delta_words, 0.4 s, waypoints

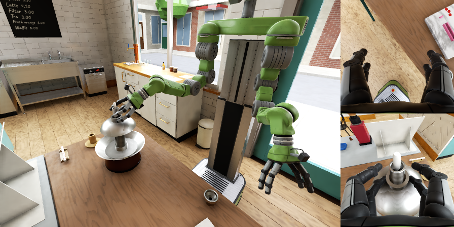R -261 352 671, -77 50 -39, -46 -1 89, 63, tips 18 -40 147, 18 39 147, -18 34 150, -18 -33 150. L 407 474 364, 2 87 -50, -100 0 -4, 126, tips 18 74 147, 18 -74 147, -18 -74 147, -18 74 147. Base. Camera 642, 0 46 89, 100 -1 0

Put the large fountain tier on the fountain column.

R down 51 open 1t500500500i500500500m500489499r500511498 L right 0t500500500r500500500 B500500500
